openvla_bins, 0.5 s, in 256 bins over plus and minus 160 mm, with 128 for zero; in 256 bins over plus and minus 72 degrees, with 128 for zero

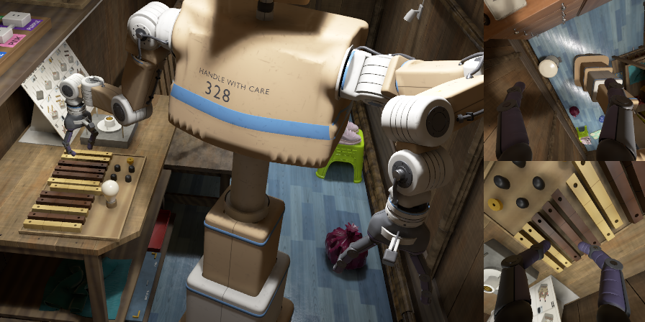R -540 -40 1739, -8 81 57, -71 36 -61, 44, tips 0 -31 146, 0 30 146. L 236 203 869, -7 81 58, -91 -29 29, 126, tips 0 75 146, 0 -74 147. Base. Camera 1113, 7 -82 -57

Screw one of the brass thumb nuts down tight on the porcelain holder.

166 128 151 128 134 132 71 128 131 128 128 124 128 128 127 128 128 128 128 255 128 128 128 128 128 128 128 128 128
